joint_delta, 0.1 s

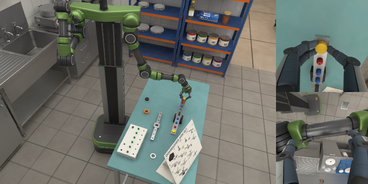R joints -4 81 128 -3 111 2, 253 -201 1659, 0 0 -100, 100 0 0, 126, tips 0 -75 146, 12 74 147, -12 74 147. L joints 91 15 73 12 -50 160, 93 758 952, -1 -1 -100, 26 97 -2, 20, tips 0 19 145, 12 -18 146, -12 -18 146. Torso joints 844. Base. Camera 1689 402 2451, -73 -5 -68, -9 100 3

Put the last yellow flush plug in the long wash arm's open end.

R499500500499500501500 L526519472653428225485t500486494i500513495m500512495 B500500500
